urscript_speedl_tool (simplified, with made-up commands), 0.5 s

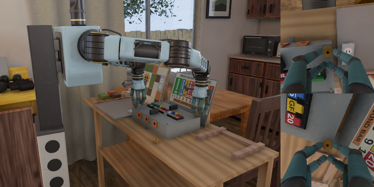R 284 407 1127, 0 100 0, 63 0 78, 20, tips 19 -17 131, 19 19 131, -19 7 127, -19 -9 127. L -18 409 1305, 0 100 0, -43 0 90, 20, tips 18 19 131, 19 -17 130, -19 -7 127, -19 7 127. Base. Camera 497, 0 26 96, 100 2 0

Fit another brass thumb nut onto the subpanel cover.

right: speedl(in_tool([0.003, -0.013, 0.009, 0.00, 0.00, 0.66]), a=5)
right: rq_move(245)
right: set_thumb([0.000, 0.000, 0.000])
right: set_index([0.000, 0.000, 0.000])
right: set_middle([0.000, 0.000, 0.000])
right: set_ring([0.000, 0.000, 0.000])
left: speedl(in_tool([0.001, -0.012, 0.009, 0.00, 0.00, 0.65]), a=5)
left: rq_move(243)
left: set_thumb([0.000, 0.000, 0.000])
left: set_index([0.000, 0.000, 0.000])
left: set_middle([0.000, 0.000, 0.000])
left: set_ring([0.000, 0.000, 0.000])
set_base([0.000, 0.000, 0.000])
